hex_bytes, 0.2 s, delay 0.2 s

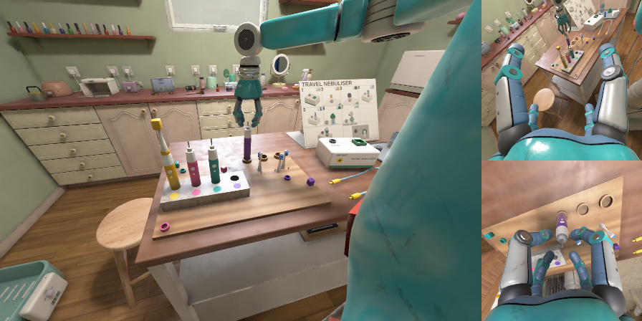R 24 181 514, 0 100 0, 64 0 -77, 40, tips 0 -27 123, 26 0 123, 0 27 123, -27 0 123. L -356 -70 -8, 49 40 78, 86 -40 -33, 126, tips 0 73 123, 73 0 123, 0 -73 123, -73 0 123. Base. Head -49 33. Camera 349, 0 55 84, 100 0 0

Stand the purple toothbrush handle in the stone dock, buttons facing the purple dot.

80680283981780B9A3ADD800800800800800800800800800800800800800800800800800800000800800800800800800800800800800800800800800800800800
